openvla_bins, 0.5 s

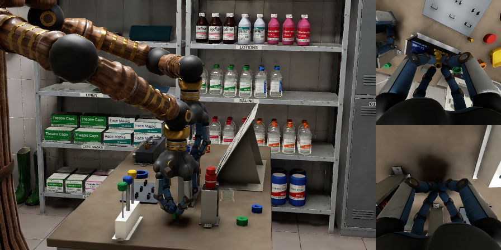R -35 246 1579, -2 98 21, -56 -18 81, 15, tips 0 -18 175, 17 0 175, 0 16 174, -17 0 175. L 5 96 1746, -1 98 21, -86 -12 50, 24, tips 0 22 178, 21 0 177, 0 -22 178, -22 0 177. Base. Camera 601, 1 -98 -21

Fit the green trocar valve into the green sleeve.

128 129 128 128 128 128 23 128 124 130 133 128 131 128 133 131 124 128 131 128 104 129 128 128 128 36 128 129 129 129 128 129 128 128 128 127 128 129 128 128 128
